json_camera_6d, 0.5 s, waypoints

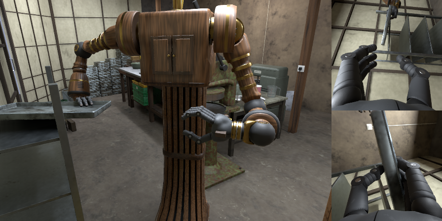R -370 -20 1010, 51 -6 -86, -20 -98 -5, 0, tips 0 -13 142, 23 5 144, 0 4 144, -23 7 144. L 74 47 738, -94 -10 33, 1 94 33, 46, tips 0 32 145, 23 -31 147, 0 -31 146, -23 -31 146. Camera 1426, -3 -94 -33
{"right": {"position": [-0.370, -0.020, 1.010], "rotation": [0.839, -0.198, 0.506, -0.198, -0.979, -0.053], "gripper": 0.000, "thumb": [0.000, -0.013, 0.142], "index": [0.023, 0.005, 0.144], "middle": [0.000, 0.004, 0.144], "ring": [-0.023, 0.007, 0.144]}, "left": {"position": [0.074, 0.047, 0.738], "rotation": [0.344, -0.313, 0.885, 0.013, 0.944, 0.329], "gripper": 0.046, "thumb": [0.000, 0.032, 0.145], "index": [0.023, -0.031, 0.147], "middle": [0.000, -0.031, 0.146], "ring": [-0.023, -0.031, 0.146]}}

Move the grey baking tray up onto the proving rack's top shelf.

{"right": {"position": [-0.424, -0.008, 0.973], "rotation": [0.942, -0.134, 0.309, -0.142, -0.990, 0.003], "gripper": 0.000, "thumb": [0.000, 0.013, 0.126], "index": [0.023, -0.006, 0.138], "middle": [0.000, -0.003, 0.142], "ring": [-0.023, 0.002, 0.142]}, "left": {"position": [0.074, 0.047, 0.738], "rotation": [0.344, -0.313, 0.885, 0.014, 0.944, 0.329], "gripper": 0.046, "thumb": [0.000, 0.032, 0.145], "index": [0.023, -0.030, 0.146], "middle": [0.000, -0.031, 0.146], "ring": [-0.023, -0.031, 0.146]}}
